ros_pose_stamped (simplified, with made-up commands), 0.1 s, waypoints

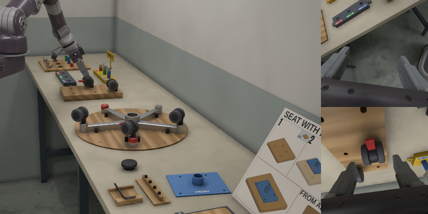R 608 -157 968, 31 -35 -88, 75 67 0, 70. L 437 248 1070, 46 -50 -73, -88 -22 -41, 94. Base. Camera -1292 -1335 1549, 88 36 -32, 39 -92 4
right_pose: {position: {x: 0.6078, y: -0.1571, z: 0.9675}, orientation: {x: 0.396, y: 0.885, z: -0.099, w: 0.222}}
right_gripper: {position: 0.0697}
left_pose: {position: {x: 0.4373, y: 0.2479, z: 1.0699}, orientation: {x: 0.691, y: -0.623, z: 0.365, w: 0.032}}
left_gripper: {position: 0.0940}
base: {forward: 0.0000, left: 0.0000, turn_left: 0.000}

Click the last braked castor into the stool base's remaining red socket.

right_pose: {position: {x: 0.6209, y: -0.1733, z: 0.9325}, orientation: {x: 0.396, y: 0.886, z: -0.098, w: 0.222}}
left_pose: {position: {x: 0.4374, y: 0.2472, z: 1.0701}, orientation: {x: 0.691, y: -0.623, z: 0.365, w: 0.032}}
base: {forward: 0.0002, left: 0.0001, turn_left: 0.000}
